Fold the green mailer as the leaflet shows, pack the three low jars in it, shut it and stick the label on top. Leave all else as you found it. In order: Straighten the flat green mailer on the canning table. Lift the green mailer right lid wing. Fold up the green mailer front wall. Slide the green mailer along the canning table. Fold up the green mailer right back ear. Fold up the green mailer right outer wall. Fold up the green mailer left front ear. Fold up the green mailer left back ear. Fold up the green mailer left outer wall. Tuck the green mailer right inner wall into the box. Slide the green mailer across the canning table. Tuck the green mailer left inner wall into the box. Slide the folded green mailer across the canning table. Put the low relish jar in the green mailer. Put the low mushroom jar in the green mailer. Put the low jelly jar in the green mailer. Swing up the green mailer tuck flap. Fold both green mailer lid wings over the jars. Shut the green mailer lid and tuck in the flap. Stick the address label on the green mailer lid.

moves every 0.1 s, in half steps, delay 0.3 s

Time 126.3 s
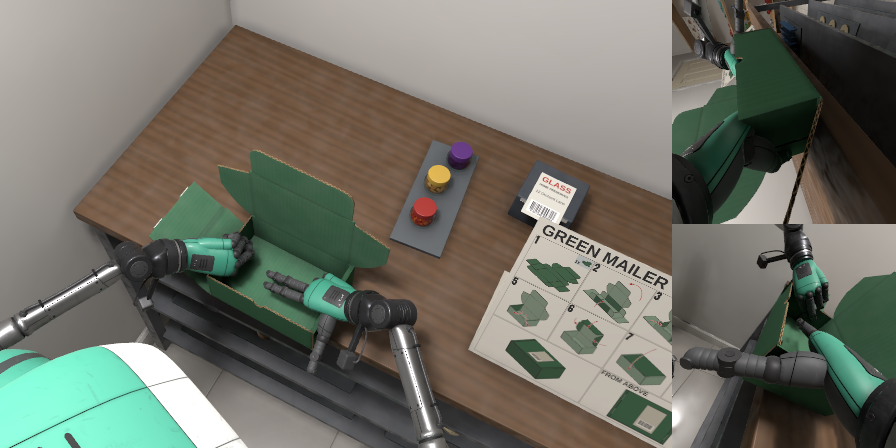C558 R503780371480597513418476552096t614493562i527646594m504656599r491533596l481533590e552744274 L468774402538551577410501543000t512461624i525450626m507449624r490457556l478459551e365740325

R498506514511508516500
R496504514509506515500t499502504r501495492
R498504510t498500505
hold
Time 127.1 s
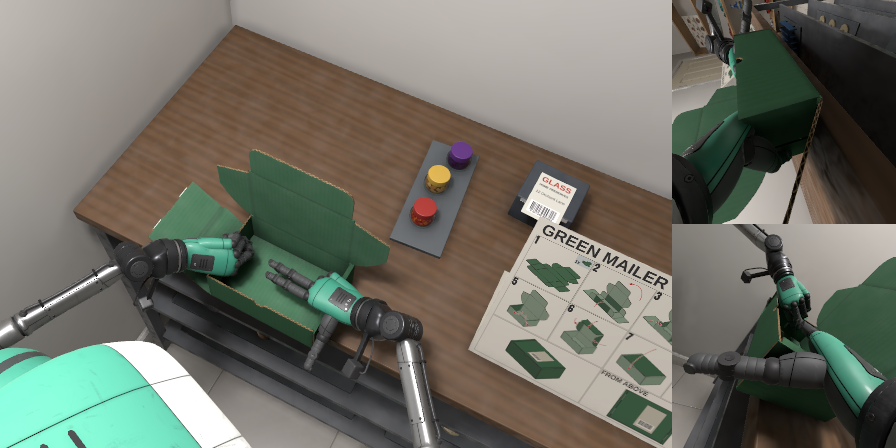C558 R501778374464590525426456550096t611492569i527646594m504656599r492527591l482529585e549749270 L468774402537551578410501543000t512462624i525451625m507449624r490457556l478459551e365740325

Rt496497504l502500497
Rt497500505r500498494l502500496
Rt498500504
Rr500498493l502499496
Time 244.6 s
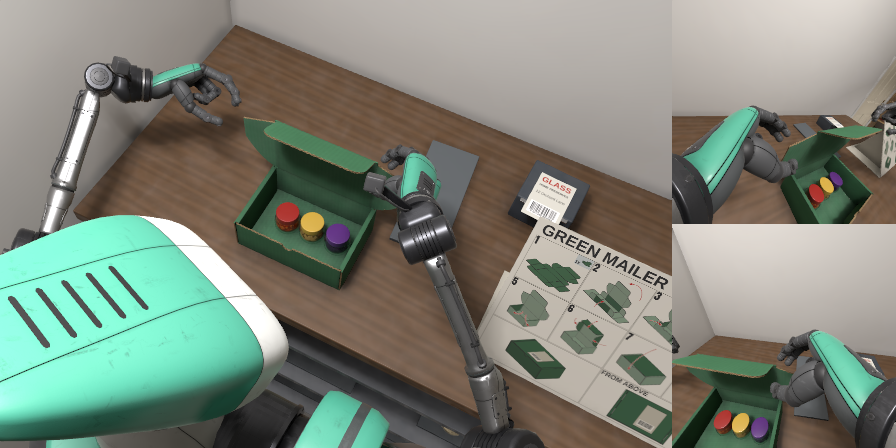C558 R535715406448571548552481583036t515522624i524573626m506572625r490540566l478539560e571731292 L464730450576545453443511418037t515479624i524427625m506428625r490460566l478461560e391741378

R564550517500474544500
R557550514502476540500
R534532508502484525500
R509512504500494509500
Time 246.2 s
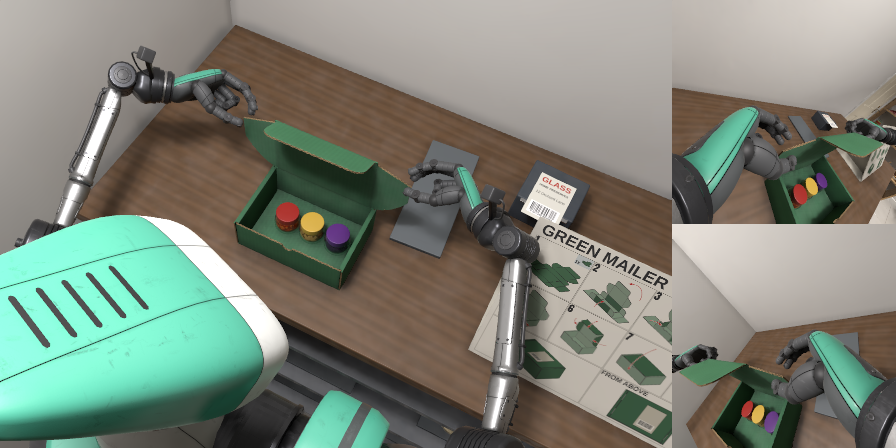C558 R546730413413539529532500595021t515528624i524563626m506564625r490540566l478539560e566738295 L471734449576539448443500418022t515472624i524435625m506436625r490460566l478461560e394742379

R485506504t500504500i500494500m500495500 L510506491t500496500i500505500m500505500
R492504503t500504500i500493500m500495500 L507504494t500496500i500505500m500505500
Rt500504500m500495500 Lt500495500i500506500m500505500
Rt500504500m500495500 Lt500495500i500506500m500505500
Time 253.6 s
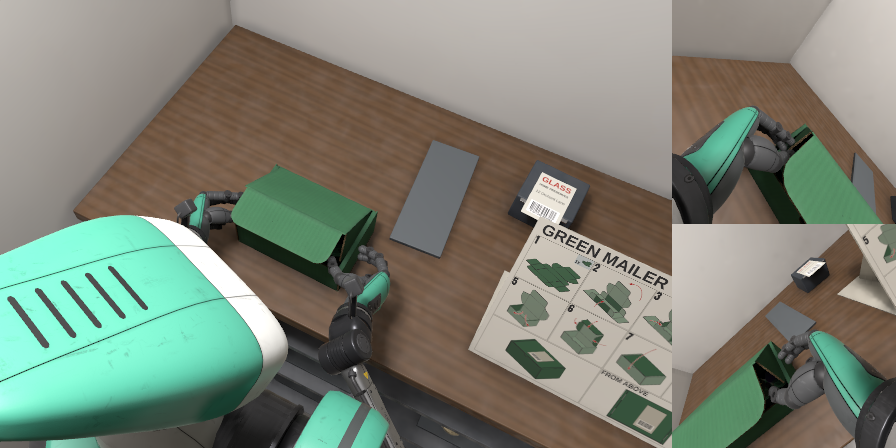C558 R521749385457539581590520538045t515516624i524576625m507576626r490540566l479539560e551750262 L472757414583539541550481416004t517464625i525445627m507446626r490457556l478458551e382757322

R512470503513472490500e542440494
R502456521520480480500
R489442539526488470500
R475444548528494462500
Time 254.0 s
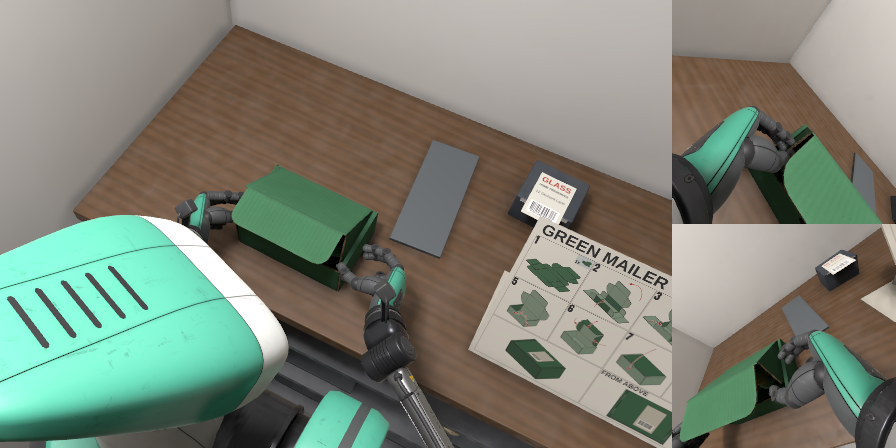C558 R524744383438538568577514562044t515517624i524576625m507576626r490540566l479539560e569730257 L472757414583539541550481416004t517464625i525445627m507446626r490457556l478458551e382757322

R460450550524500456500
R443464545515508452500
R430476539502514451500e453562602
R426486533490516454500
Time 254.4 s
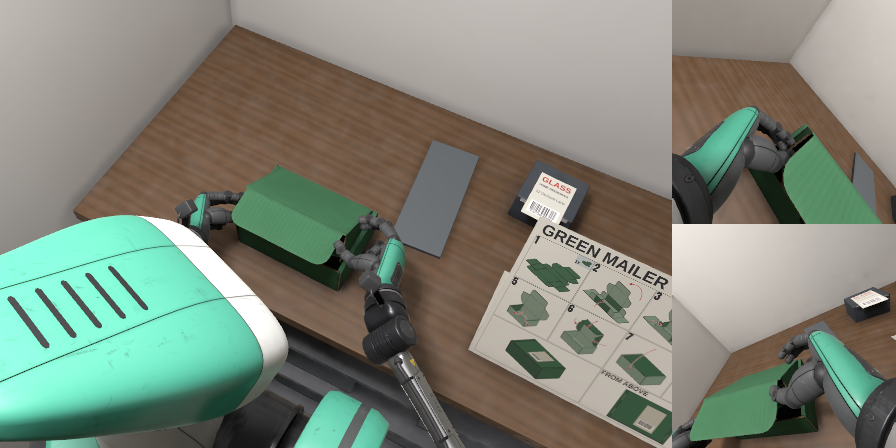C558 R519733392445541572573482566044t515517624i524576625m507576626r490540566l479539560e566738267 L472757414583539541550481416004t517464625i525445627m507446627r490457556l478458551e382757322

R429492528480516456500
R436496522470514458500
R444496519462510462500
R456496520458502466500e452480619
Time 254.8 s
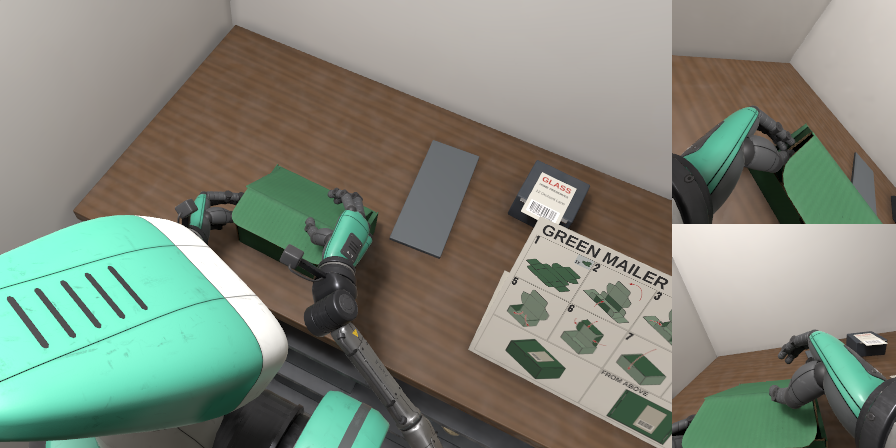C558 R506730398467557575570461560044t515517624i524576625m507576626r490540566l479539560e558747284 L472757414583539541550481416004t517464625i525445627m507446627r490457556l478458551e382757322

R468494523456496470500e461466608
R480494526455490474500e466460592
R486494527453484477500e470456578
R488494527454478480500e481448568
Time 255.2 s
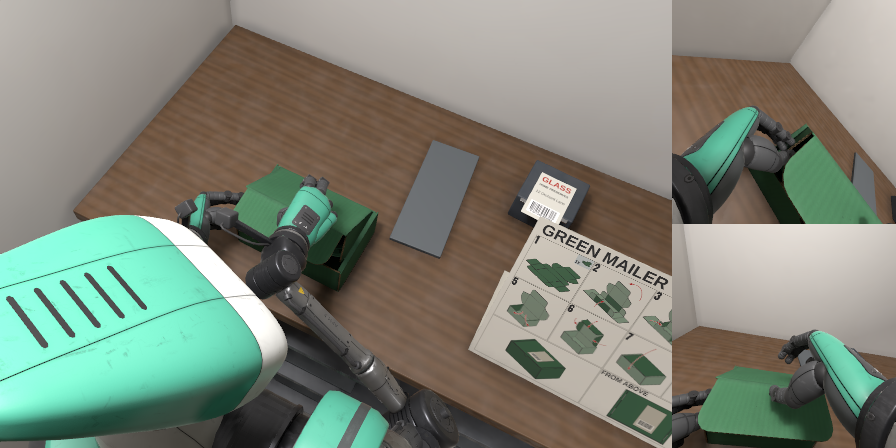C558 R496730402489581557562460568044t515517624i524576625m507576626r490540566l479539560e545748310 L472757414583539541550481416004t517464625i525445627m507446627r490457556l478458551e382757322

R488498527457476483500e498438560
R492506523468482488500e510442546
R495514515477488492500e514456528
R499520508487492494500e513476510
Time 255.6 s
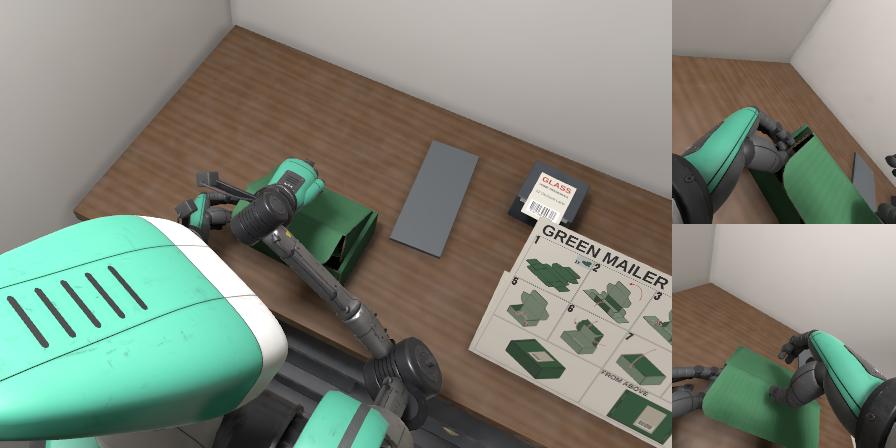C558 R492730407501598522544480588044t515517624i524576625m507576626r490540566l479539560e539735331 L472757414583539541550481416004t517464625i525445627m507446627r490457556l478458551e382757322

R498522504e513490499
R500518500
hold
hold
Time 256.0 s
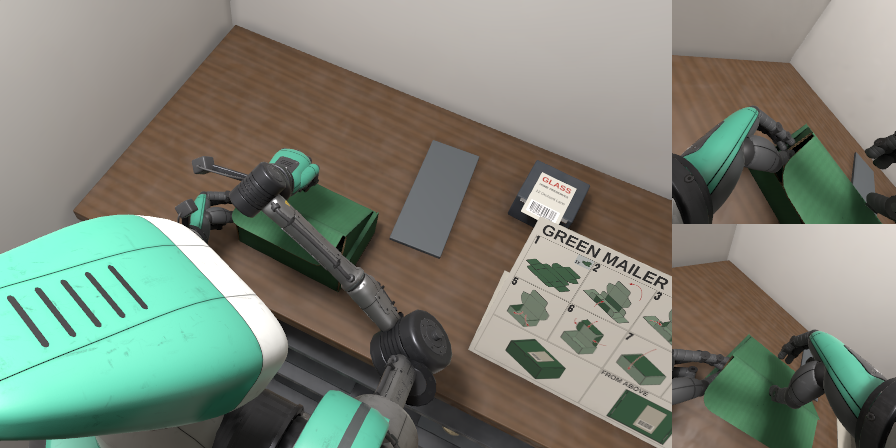C558 R491734409505599511537488592044t515517624i524576625m507576626r490540566l479539560e541729335 L472757414583539541550481416004t517464625i525446627m507446627r490457556l478458551e382757322

hold
L502502501t504484494i498509496m499506497
R500502500e501494494 Le491488505
Re501486487 Le491478500
Re501480483 L502502501e494470493
R501502498e502478481 Le498466490
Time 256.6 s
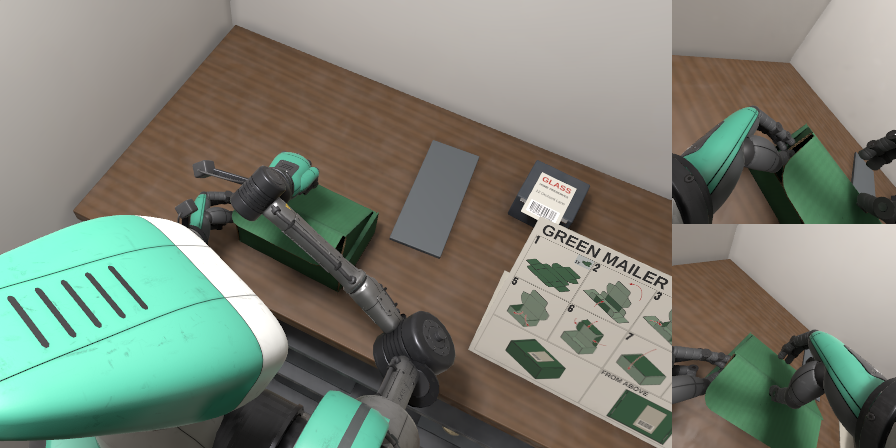C558 R491734409505599512537487592044t515517624i524576625m507576626r490540566l479539560e542729334 L472757414583539541550481416003t517464625i525446626m506446626r490457556l478458551e382756322

Re501474478 Le498464490
Re501472478 Le500462489
Re500474480 L500502500e500464489
R501500498e500476485 Le501468492
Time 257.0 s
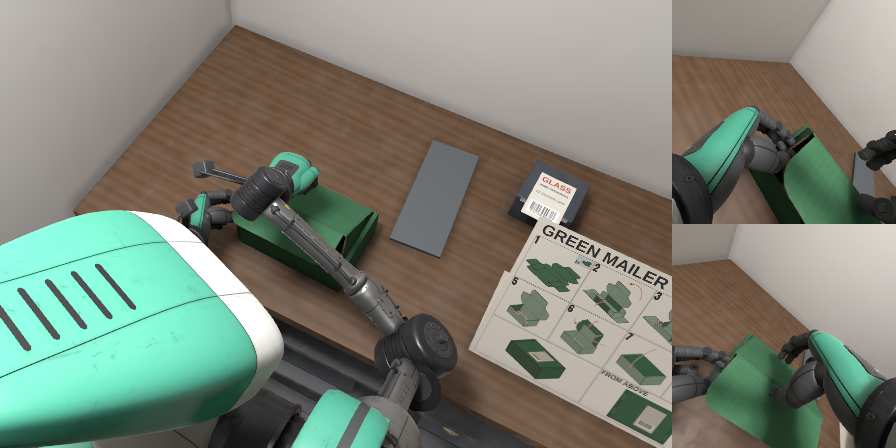C558 R491734409505599512537487592044t515517624i524576625m507576626r490540566l479539560e542725331 L472757414583539540550481416003t517464625i525446626m506446626r490457556l478458551e381751321

Re499480487 Le501474494
R500498500 L500500500
hold
hold
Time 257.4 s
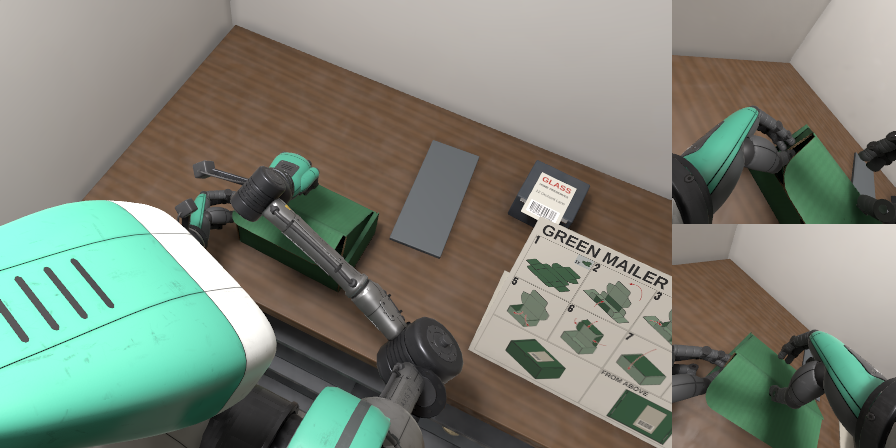C558 R491734409505599511537487592044t515517624i524576625m507576626r490540566l479539560e542719327 L472757414583539540550481416003t517464625i525446626m506446626r490457556l478458551e382744319

R500498500
L503498499
hold
hold
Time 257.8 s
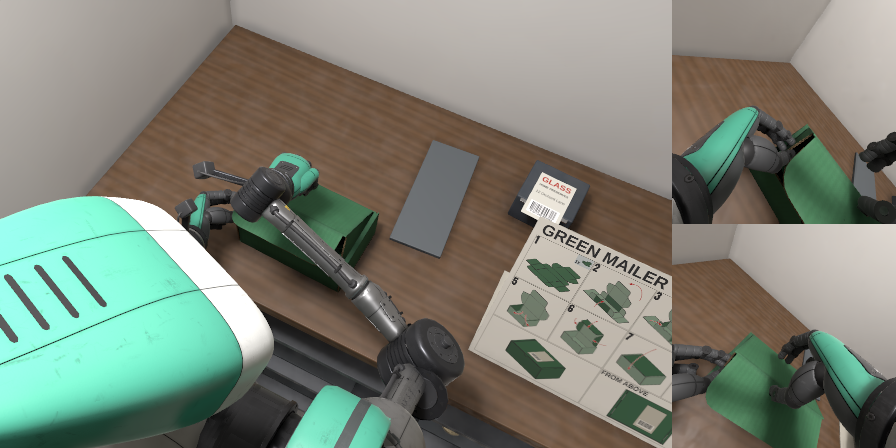C558 R491735409505599512537488592044t515517624i524576625m507576626r490540566l479539560e542718327 L472757414583539540550481416003t517464625i525446626m506446626r490457556l478458551e382742318

Lt502489497i498506499m500504499
Lt501497499i499502499m500501499
Lt500501500i500500499m500499500
Lt500501500i500498500m500499500
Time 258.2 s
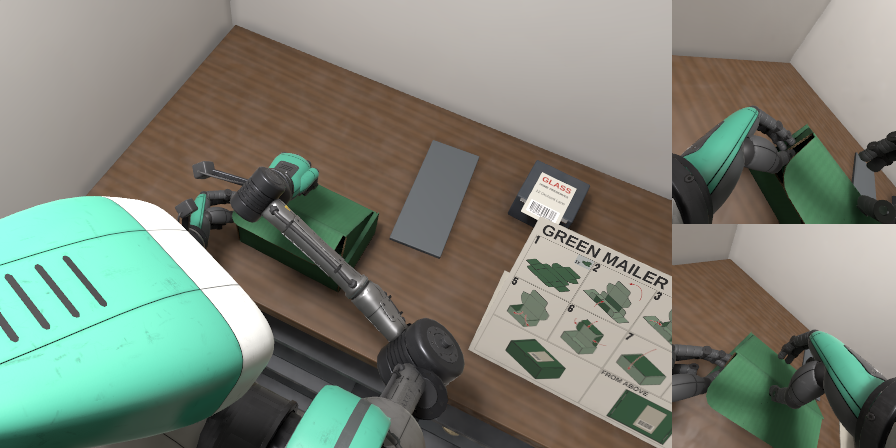C558 R491734409505599512537487592044t515517624i524576625m507576626r490540566l479539560e542718327 L472757414583539540550481416003t517464625i525446626m506446626r490457556l478458551e382742318

Lt500501499i501496500m500497500
Lt500501500i500495500m500497500
Lt500505499i501490499m500492499r500501502l500501501
Lt499511499i500484498m500488499r500502504l500501504
Li500482495m500488500r500504505l500501503
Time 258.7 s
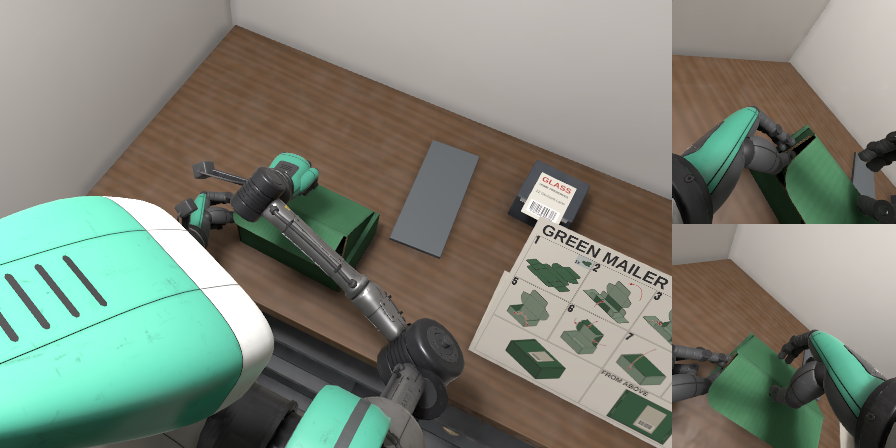C558 R491734409505599512537487592044t515517624i524576625m507576626r490540566l479539560e542718327 L472757414583539540550481416007t517467625i525446627m506444626r490457556l478458551e382742318

Lt499505500i499489498m500493500r500502506l501501505
Li499497500r500500504l501500503
Li499502502r500499503l500500503
Lt499500500r500500502l500500502
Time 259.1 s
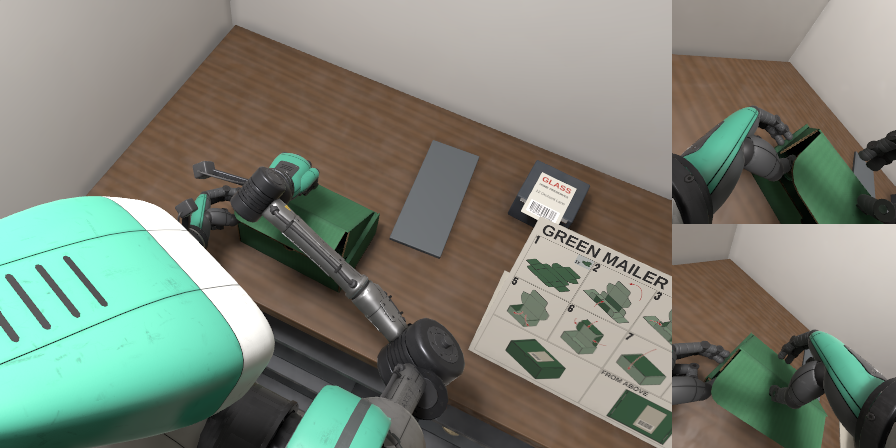C558 R491734409505599512537487592044t515517624i524576625m507576626r490540566l479539560e542718327 L472757414583539540550480415032t516477624i525429624m506431626r490460560l478460554e382742318

L496498498i500502501r500500502
L493494497500502500500i500501500r500500502
L482488492l501500501
L473484488500502500500
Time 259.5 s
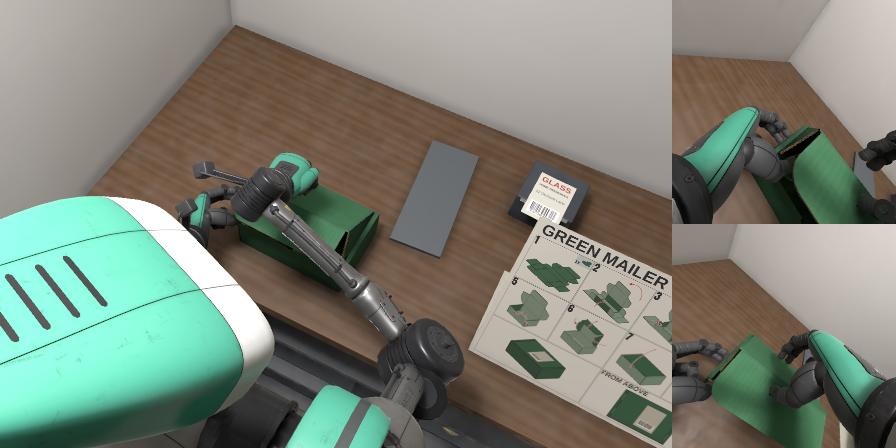C558 R491734409505599512537487592044t515517624i524576625m507576626r490540566l479539560e542718327 L472757414583539540550481415032t515477624i524429625m506430625r490460564l478460558e382742318

L465482485500504500500l500501501
L461480485500508500500l500501501
L463480486502508501500
L469484491507506505500e460464497
